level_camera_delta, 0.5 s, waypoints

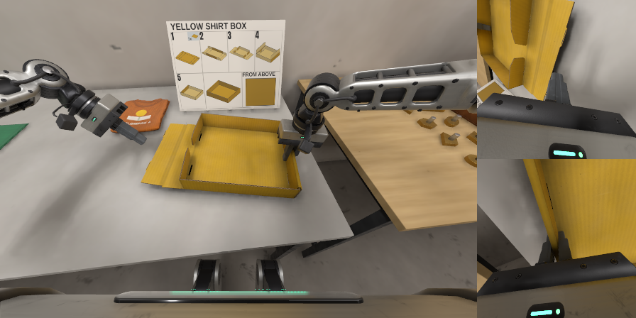R 154 377 309, -8 100 1, -100 -8 6, 9. L -287 329 335, 59 80 -4, -81 59 -3, 0. Base. Head 0 52. Camera 400, 0 78 62, 100 0 0

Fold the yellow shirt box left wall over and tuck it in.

R501501500501500505491 L491524501505507498500 B500500500 E500500
